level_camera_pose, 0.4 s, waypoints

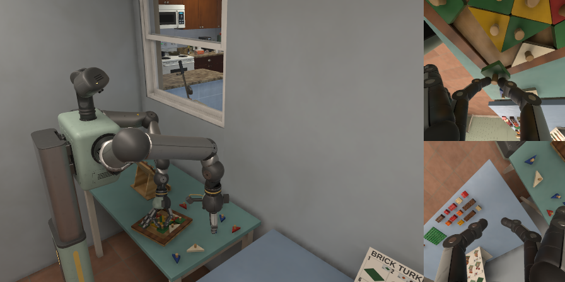R 9 747 908, 0 100 -1, -11 1 99, 24, tips 0 -21 145, 23 103 129, 0 20 147, -23 103 129. L -242 1010 1234, 2 93 -36, 95 9 28, 10, tips 0 15 145, 23 -98 133, 0 -13 147, -23 -93 137. Base. Camera 1091, 0 41 91, 100 -1 0
R502687477500600499489501599024t500500500i500500500m500500500r500500500 L440752559502593464595509528010t500500500i500500500m500500500r500500500 B500500500

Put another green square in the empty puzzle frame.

L440755558501593464596510527000t500498500m500505498r500495496
